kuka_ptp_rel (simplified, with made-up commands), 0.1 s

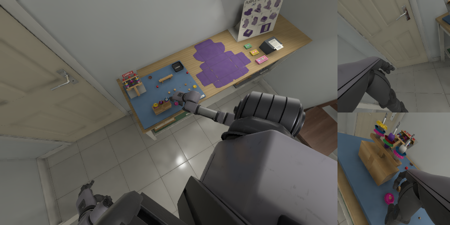R joints -26 21 98 11 -36 13, 326 -394 837, 0 0 -100, 100 -9 0, 24, tips 16 19 109, 23 73 110, 5 43 74, -11 40 66, -27 37 59. L joints -14 6 128 4 -77 4, 390 290 1015, 0 0 -100, -100 0 0, 96, tips 15 12 123, 26 -105 124, 5 -106 125, -16 -106 122, -40 -102 103. Torso joints 626. Base. Camera 187 -45 1710, 16 -27 -95, -86 -51 0

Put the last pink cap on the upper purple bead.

R: PTP_REL {A1 0.34, A2 -0.35, A3 -0.99, A4 0.08, A5 0.62, A6 -0.50}
